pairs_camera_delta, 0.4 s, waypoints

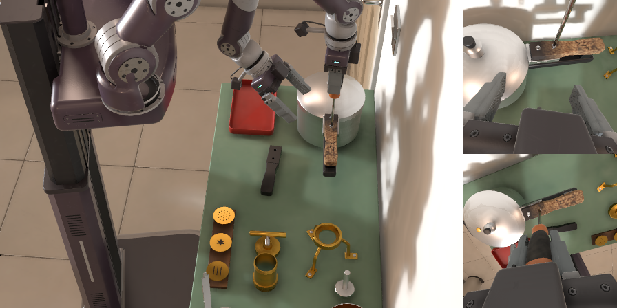R 237 -163 1762, 3 65 76, -22 74 -63, 30. L 161 -125 1887, 70 64 31, -39 71 -59, 94. Base. Camera 1534, -2 -65 -76

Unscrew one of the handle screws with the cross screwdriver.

R: position x=-1 y=+3 z=+0 rotation rx=-1.2 ry=-35.9 rz=-41.9 grip=-10 | L: position x=+0 y=+0 z=+0 | base forward=+0 left=+0 turn_left=+0.0
